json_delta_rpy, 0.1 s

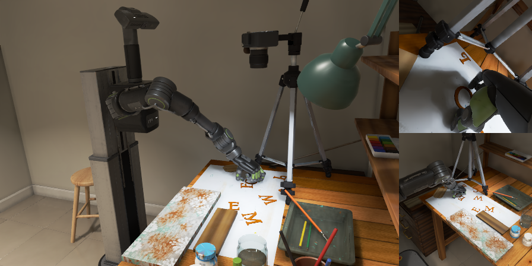R 573 -54 760, -1 0 -100, 100 8 -1, 33, tips 18 17 99, 19 83 98, 6 50 71, -12 47 64, -26 44 58. Camera 798 -1147 1310, -35 89 -29, 93 36 -5

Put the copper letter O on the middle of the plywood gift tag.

{"arm": {"grip": 0.31, "index": {"index_x": 1.0, "index_y": 0.0, "index_z": -1.0}}}
